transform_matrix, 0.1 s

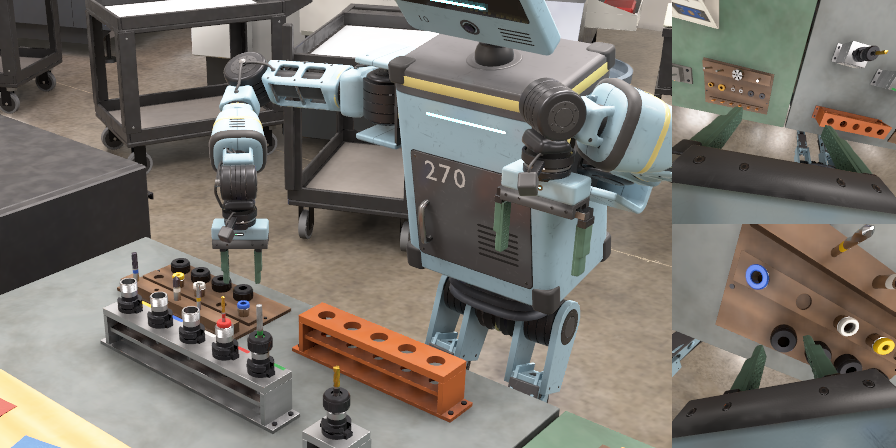R 295 -403 57, -1 0 -100, 64 -76 0, 53. L 457 357 401, 0 0 -100, 0 -100 0, 110. Base. Camera 1644 998 1021, -70 -59 -40, -65 76 0
right matrix: 0.765 0.644 -0.009 0.295 0.644 -0.765 -0.004 -0.403 -0.010 -0.003 -1.000 0.057; gripper: 0.053
left matrix: 1.000 0.001 -0.001 0.457 0.001 -1.000 -0.001 0.357 -0.001 0.001 -1.000 0.401; gripper: 0.110
base: 0.000 0.000 0.000

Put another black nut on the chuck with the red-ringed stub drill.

right matrix: 0.766 0.643 -0.009 0.295 0.643 -0.766 -0.005 -0.403 -0.010 -0.002 -1.000 0.054
left matrix: 1.000 0.001 -0.001 0.457 0.001 -1.000 0.000 0.357 -0.001 0.000 -1.000 0.401
